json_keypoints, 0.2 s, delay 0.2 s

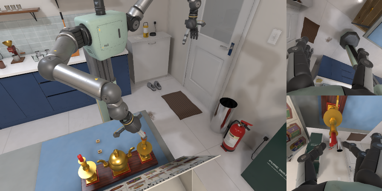R 647 -273 293, 7 40 -91, -98 19 1, 44, tips 0 -32 145, 23 95 135, 0 30 146, -23 94 136. L 455 471 517, 0 0 -100, 0 -100 0, 126, tips 0 76 145, 23 -74 147, 0 -74 147, -23 -74 147. Base. Camera 990 -592 906, -55 55 -63, 73 68 -3
{"right": {"points": [637.9, -321.1, 402.1, 677.8, -278.7, 292.4, 615.3, -266.4, 293.0], "thumb": [0.0, -31.5, 144.7], "index": [23.0, 95.2, 135.0], "middle": [0.0, 29.9, 146.1], "ring": [-23.0, 93.8, 135.7]}, "left": {"points": [455.6, 471.6, 637.1, 455.3, 398.4, 517.2, 455.4, 544.5, 517.0], "thumb": [0.0, 75.7, 144.9], "index": [23.0, -74.1, 146.5], "middle": [0.0, -74.1, 146.5], "ring": [-23.0, -74.1, 146.5]}, "base": [0.0, 0.0, 0.000]}

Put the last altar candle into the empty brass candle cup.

{"right": {"points": [589.8, -313.6, 412.9, 652.8, -300.5, 302.0, 578.9, -248.8, 302.9], "thumb": [0.0, -44.6, 144.7], "index": [23.0, 102.2, 130.0], "middle": [0.0, 43.3, 146.1], "ring": [-23.0, 101.8, 129.6]}, "left": {"points": [455.4, 471.0, 637.3, 455.1, 397.9, 517.3, 455.2, 544.0, 517.2]}, "base": [0.0, 0.1, 0.000]}
